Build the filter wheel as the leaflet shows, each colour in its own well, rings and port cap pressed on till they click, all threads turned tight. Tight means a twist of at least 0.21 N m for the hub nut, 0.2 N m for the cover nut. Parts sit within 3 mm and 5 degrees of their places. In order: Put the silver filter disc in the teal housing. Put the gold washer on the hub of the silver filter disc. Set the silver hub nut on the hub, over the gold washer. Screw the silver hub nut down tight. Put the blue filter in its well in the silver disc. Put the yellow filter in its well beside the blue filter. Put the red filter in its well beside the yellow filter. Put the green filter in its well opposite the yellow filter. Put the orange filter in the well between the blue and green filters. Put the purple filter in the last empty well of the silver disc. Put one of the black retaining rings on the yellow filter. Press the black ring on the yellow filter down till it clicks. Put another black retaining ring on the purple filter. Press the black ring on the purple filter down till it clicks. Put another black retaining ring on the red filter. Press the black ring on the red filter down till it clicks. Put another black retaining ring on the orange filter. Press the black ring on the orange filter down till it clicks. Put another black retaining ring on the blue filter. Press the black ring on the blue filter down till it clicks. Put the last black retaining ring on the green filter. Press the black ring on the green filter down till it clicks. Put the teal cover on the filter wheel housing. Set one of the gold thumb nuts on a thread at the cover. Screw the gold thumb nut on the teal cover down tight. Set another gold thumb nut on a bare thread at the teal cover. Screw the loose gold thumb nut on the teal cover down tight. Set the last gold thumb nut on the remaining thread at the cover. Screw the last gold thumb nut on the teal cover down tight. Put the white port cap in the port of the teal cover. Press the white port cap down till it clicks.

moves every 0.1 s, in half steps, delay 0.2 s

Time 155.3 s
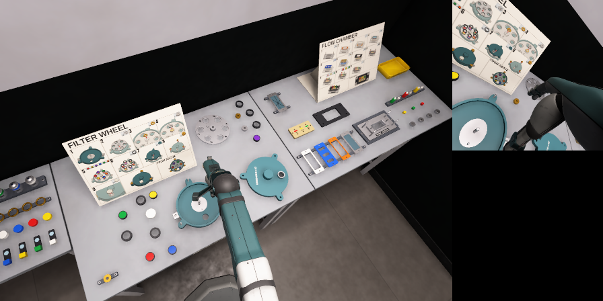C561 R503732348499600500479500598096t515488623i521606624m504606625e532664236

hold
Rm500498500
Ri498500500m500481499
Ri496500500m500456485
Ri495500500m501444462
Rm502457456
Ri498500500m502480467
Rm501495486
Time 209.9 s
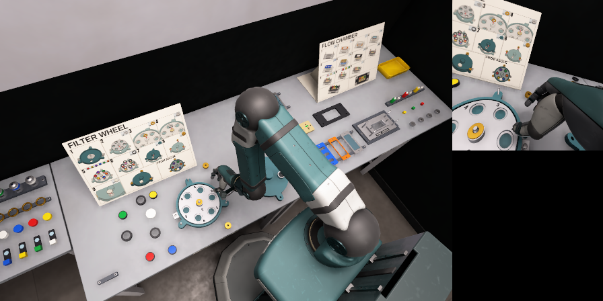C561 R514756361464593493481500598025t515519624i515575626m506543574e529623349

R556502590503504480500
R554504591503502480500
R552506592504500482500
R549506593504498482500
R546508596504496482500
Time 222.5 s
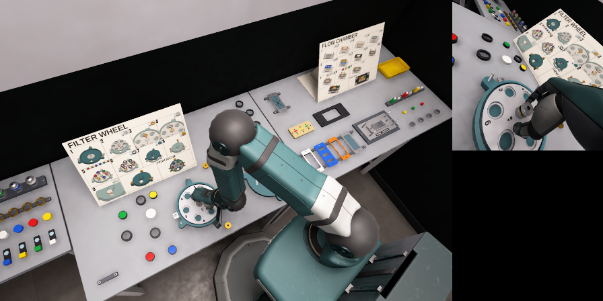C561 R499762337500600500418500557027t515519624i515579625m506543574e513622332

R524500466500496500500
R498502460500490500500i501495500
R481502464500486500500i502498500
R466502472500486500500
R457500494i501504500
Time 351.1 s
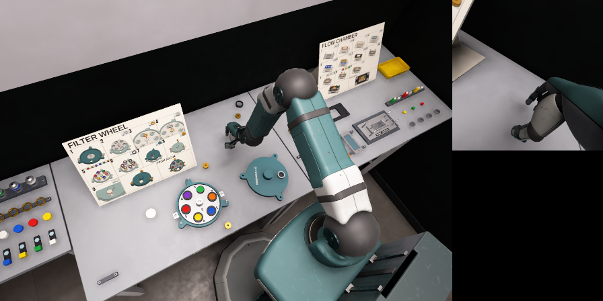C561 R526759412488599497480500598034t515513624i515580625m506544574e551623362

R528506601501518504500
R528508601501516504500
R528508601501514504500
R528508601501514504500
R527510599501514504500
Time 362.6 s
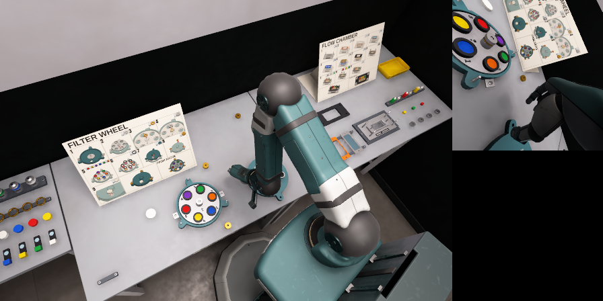C561 R540755363522592531418500557037t515511624i515582625m506544574e543623358

R586510520520508484500
R572510516515510488500
R553510513509510495500
R535510509504510499500
R519506506
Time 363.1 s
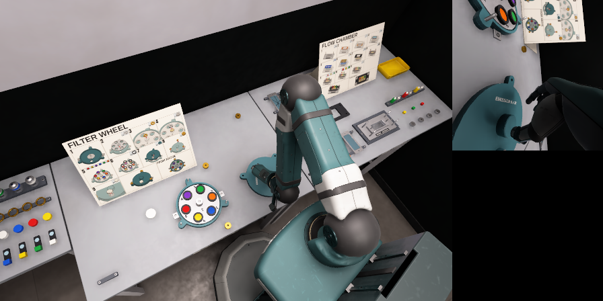C561 R564758368536581546422500562036t515511624i515582625m506544574e560634368

R508502504500502500500
hold
R502500499500500500500
hold
R500500500
R500502500t500503500i500497500
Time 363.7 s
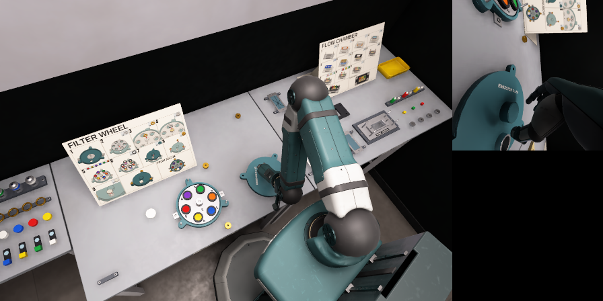C561 R567759369538581545423500564036t515511624i515582625m506544574e563635368

R500508500i500496500
R500518500i500498500
R500524500t500505500i500495500
R499526498t500501500i500501500
R499522498i500501500
R500516500t500504500i500495500
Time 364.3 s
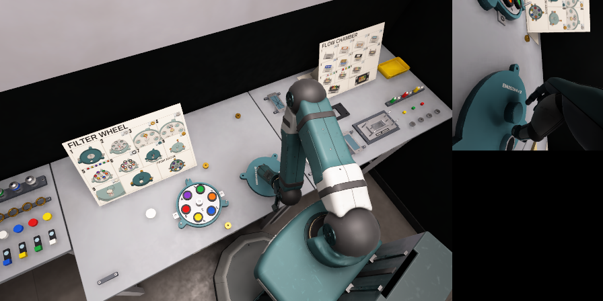C561 R566764369538581545423500564029t515516624i515577625m506544574e562640369

R500508500i500495500
Ri500495500
Rt500504500i499500500
Rt500501500i500497500
Rt501507499i501491498m500500498
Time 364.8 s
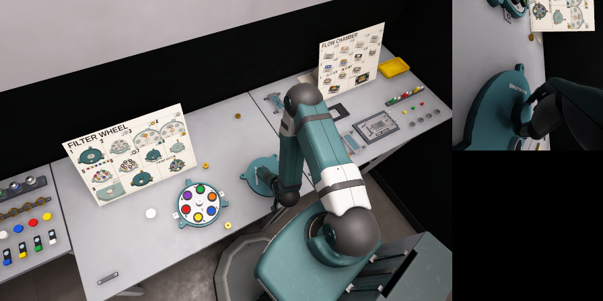C561 R566766369538581545423500564023t515520624i515573625m506544573e562642369

Rt501512498i502485497m500500497
Rt501515497i502484496m500500497
R502500499498502501500t501516497i502484497m500500497
R503494501492510507500m500500497
R501490504485520516500m500500497
R502492506477532525500m500500497
R503494508475540530500
R505494507476546532500m500500497
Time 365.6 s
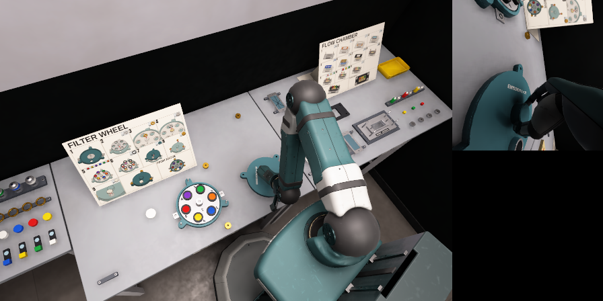C561 R567765369533589530434499575023t515520624i516572625m506544568e564635369

R506494506478548533500
R506496506484550533500m500500497
R506498504489552534500
R507498502491552535500
R507498502493552534500m500501499
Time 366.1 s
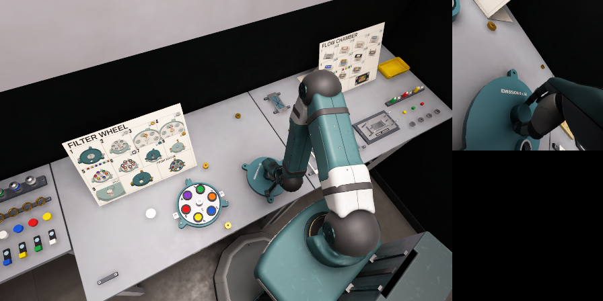C561 R567765370513599505470499595023t515520624i516572625m506544564e570628368

R508498499498552535500
R508500497502552535500
R507500495507552536500t502511498i500490498m500501499
R507500495509550537500t503507499i500494499
R507502495514546538500
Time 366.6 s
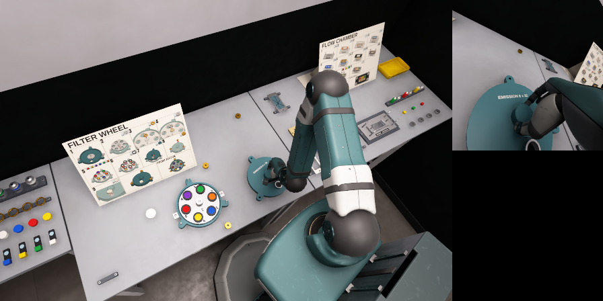C561 R568765369477597506524500597023t514520624i516572625m506545563e574632369

R506504494517542536500m500500501
R504502494518534532500t501507499
R504502494515524524500t500506499i500494499
R503504497509514514500t500502500i500498500m500500499
R502506499t500499500i500501500
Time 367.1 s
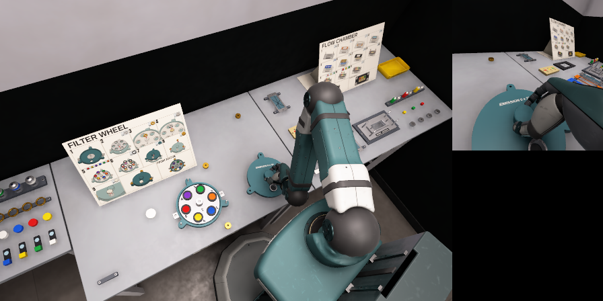C561 R568765369456585529554500584024t516520624i515573625m506545563e577646371

R500504500t501497500i501503500
R500502500499498498500t500495500i500505500
R498500501494490489500t500494500i500506500m500499505
R497498503488480479500t500497500i500504500m500498507
R496498506483470470500t500499500i500502500m500499508
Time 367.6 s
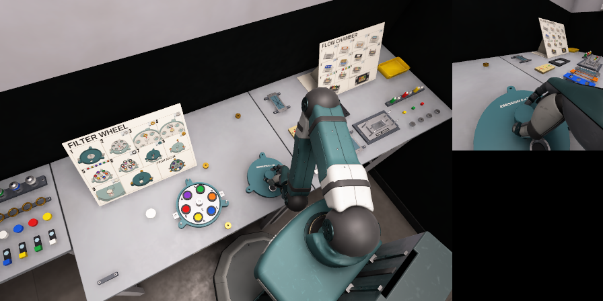C561 R568766369454583532556500583030t516516624i515577626m506545562e577646371

R494496506483460464500m500500507
R493496505484454463500m500500505
R493496505488452462500
R493498505493450462500
R492498503495448463500m500500501
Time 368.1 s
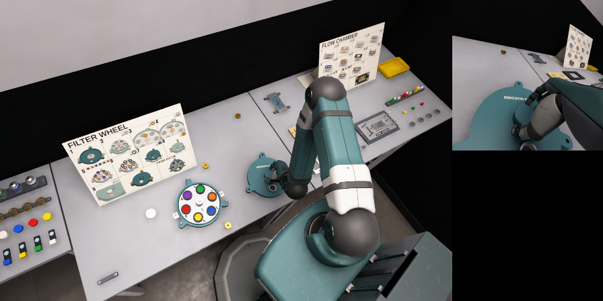C561 R568766369479598505520499598032t516514624i515579626m506544573e574633370

R492498501500448464500
R491500499502448465500
R492500496507448466500
R492500496511448466500
R494502496516450467500
